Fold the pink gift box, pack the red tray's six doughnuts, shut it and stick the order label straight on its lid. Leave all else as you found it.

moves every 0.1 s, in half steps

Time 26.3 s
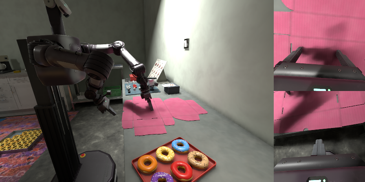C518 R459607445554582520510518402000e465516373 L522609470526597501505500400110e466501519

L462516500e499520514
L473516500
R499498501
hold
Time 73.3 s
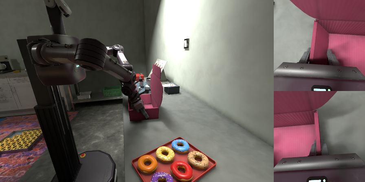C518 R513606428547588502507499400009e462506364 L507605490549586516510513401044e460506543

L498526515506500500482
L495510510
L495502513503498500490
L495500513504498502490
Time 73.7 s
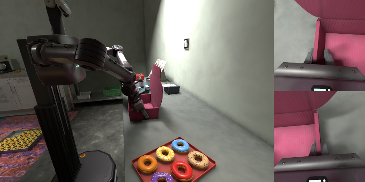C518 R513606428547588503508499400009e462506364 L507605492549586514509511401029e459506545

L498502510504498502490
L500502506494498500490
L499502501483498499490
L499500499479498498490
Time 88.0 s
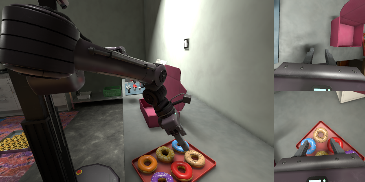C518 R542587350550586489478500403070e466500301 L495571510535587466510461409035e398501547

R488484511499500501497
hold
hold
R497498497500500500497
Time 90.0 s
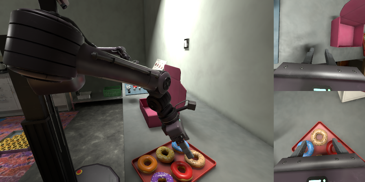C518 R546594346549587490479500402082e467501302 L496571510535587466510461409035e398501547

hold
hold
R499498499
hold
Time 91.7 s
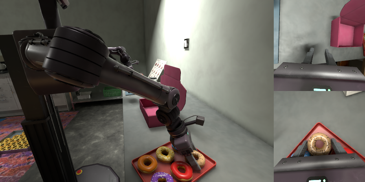C518 R553607345548587486473500404076e474506308 L496571510535587466510461409035e398501547

R497498500500500500497
hold
hold
hold
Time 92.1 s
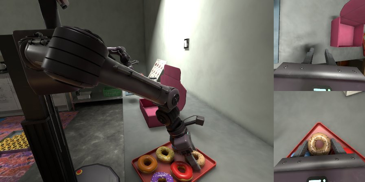C518 R553607345548587486473500404074e474506309 L496571510535587466510461409035e398501547

hold
R497498497499500499497
R499498499499500499496
R497500500500500500509
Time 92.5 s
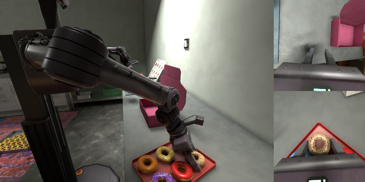C518 R553607345548586486473500404071e474506309 L496571510535587466510461409035e398501547

R496496501500500500497
R484474504e497484497
R471450507
R460430510500500500496
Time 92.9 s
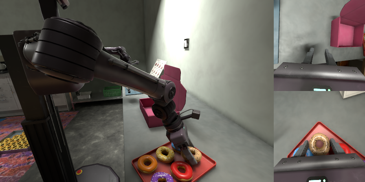C518 R549600346548586486473500404069e472503307 L496571510535587466510461409035e398501547

R454420512501500501509
R454422526501498501497
R457432545500492500496
R467454574499484501509
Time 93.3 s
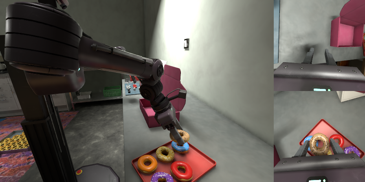C518 R539584354549586489477500403067e467499302 L495571510535587466510461409035e398501547

R476474601499478501500
R482490620500474500497e557484556
R483498627500472500496
R483498630500470500509
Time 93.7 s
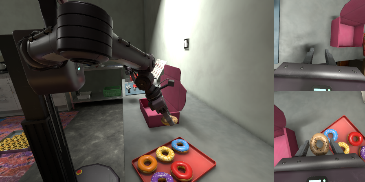C518 R536583381550587498497499400066e478496313 L496571510535587466510461409035e398500547

R480498629500468500500
R480498629500468500500e550498584
R482498628501470499497e543498585
R483498630503470500500e536500586
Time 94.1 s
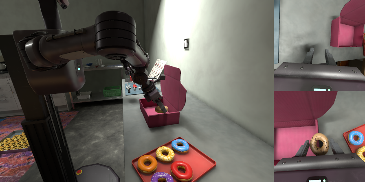C518 R532583410549587510521499402065e489496331 L496571510535587466510461409035e398501547

R482498628501470501500e530504589
R482498625500470500509e523502590
R482498617501472499500
R489498570501482499500
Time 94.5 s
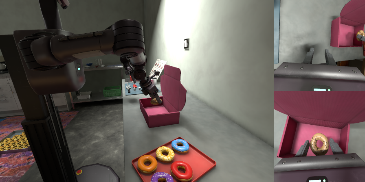C518 R529583437545587520542499409064e495496351 L496571510535587466510461409035e398501547

R495496521501494499497
hold
R499498493
R499498496500500500509
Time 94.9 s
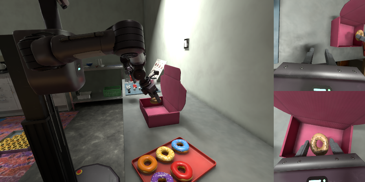C518 R529582438546586521542500409064e495496353 L496571510535587466510461409035e398501547

R499500499500500500509
hold
R500498497500500500497
R499498496500500500496
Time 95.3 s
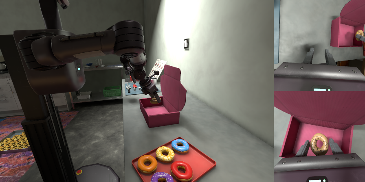C518 R529583438545587521542500409063e495496353 L496571510535587466510461409035e398501547

R497498497500500500509
R504510502
R518532508500502500497
R525548512500502500496
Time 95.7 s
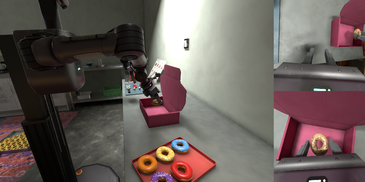C518 R531586439545587521542500409063e496498355 L495571510535587466510461409035e398501547

R526552514500500500509
R526552511
R525550510501500499500
R522546509501500499497
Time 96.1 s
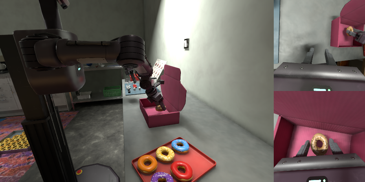C518 R538599442545587520542500409062e496505360 L496571510535587466510461409035e398501547

R521540508501500499496
R517534506501500499509
R513526505
R508518503500500500520
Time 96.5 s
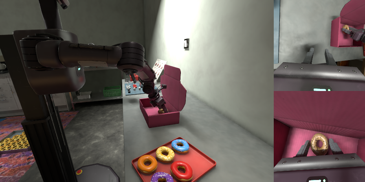C518 R542606444546586521542500409062e496510364 L495571510535587466510461409035e398501547

hold
hold
hold
hold
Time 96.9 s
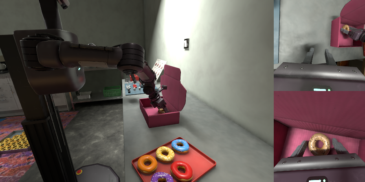C518 R542608444546587521542500409083e495511365 L496571510535587466510461409035e398501547

hold
hold
hold
R500498494
hold
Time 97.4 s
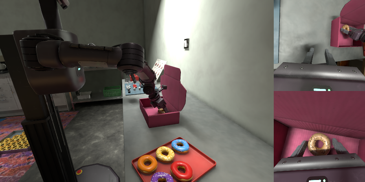C518 R542607444546587521542500409083e495511365 L496571510535587466510461409035e398501547

hold
hold
R485472492
R470444485
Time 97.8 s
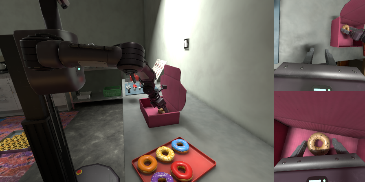C518 R541605444546587521542500409083e496510363 L496571510535587466510461409035e398501547

R461428481e504456472
R457422477e498452472
R457420468500502500500
R460426453500506500500
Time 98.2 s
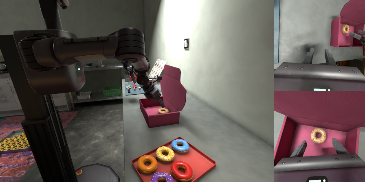C518 R532589439546586521541500409083e496500355 L495571510535587466510461409035e398501547

R469454419499516501500
R481482387500524503500
R489496369501528501500
R490498365500528500500e468492409
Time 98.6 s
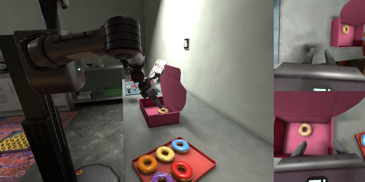C518 R528582416548587514526501404083e492496337 L496571510535587466510461409035e398501547

R489500366497528500500
R487500368499528501500
R489500369500528500500
R489500366500528500500
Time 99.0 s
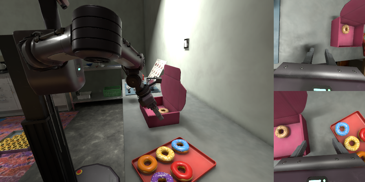C518 R525582387550587503505500400083e480496316 L496571510535587466510461409035e398501547

R489500366500530500500e428506419
R487500368500530500500e421506426
R487500368497528500500e412512434
R489502369497526500500e410516441
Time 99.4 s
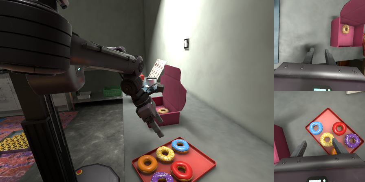C518 R523582358549587492483500401083e461499298 L496571510535587466510461409035e398501547

R496510387500524500500
R504522407500520500500
R518544440500512500500
R530558470
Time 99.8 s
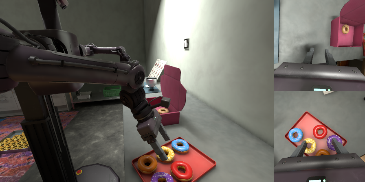C518 R524588337548587485469501405083e448502291 L495571510535587466510461409035e398501547

R522540488
hold
hold
hold
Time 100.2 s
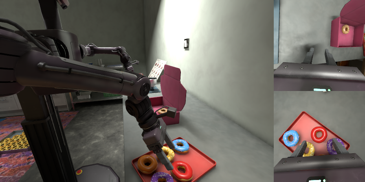C518 R527593336547587485469500405083e450503292 L496571510535587466510461409035e398501547

hold
R500500500
R506510497
R514524495
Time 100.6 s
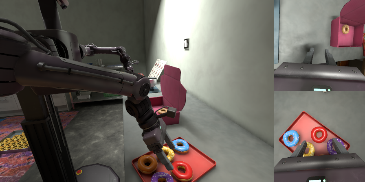C518 R527594336548587485469500405083e451503292 L496571510535587466510461409035e398501547

R517534492
R519536491
R517532492
R514528495
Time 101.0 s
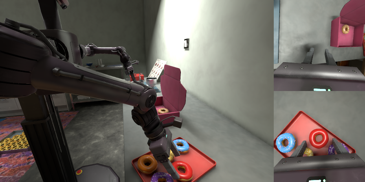C518 R532602334547587485469500405083e455504294 L496571510535587466510461409035e398501547

R513524496500500500497
R512522495
R509516495500500500496
R502508496
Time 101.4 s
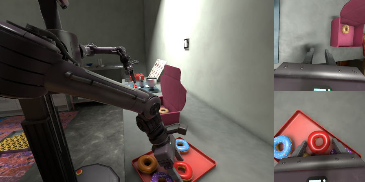C518 R535607333547587484469500405083e458505296 L496571510535587466510461409035e398501547

hold
R497498500499500499497
hold
R499498501500500500497
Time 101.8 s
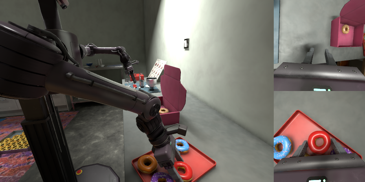C518 R535607333548586484469500405076e459505296 L496571510535587466510461409035e398501547

hold
hold
hold
R499498499500500500497
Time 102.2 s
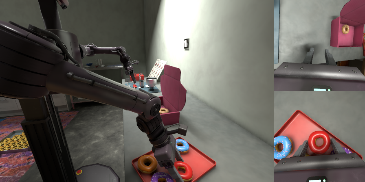C518 R535607333547587484469500405073e459505296 L496571510535587466510461409035e398501547

R499498499500500500496
R497498500501500499509
R497498500501500499497
hold
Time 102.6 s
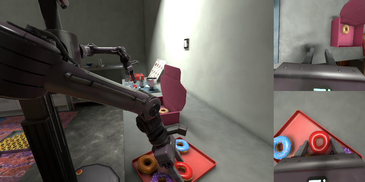C518 R535607333548587485469500405071e458505296 L496571510535587466510461409035e398501547

hold
R499500499500500500509
hold
R497500500500500500497
hold
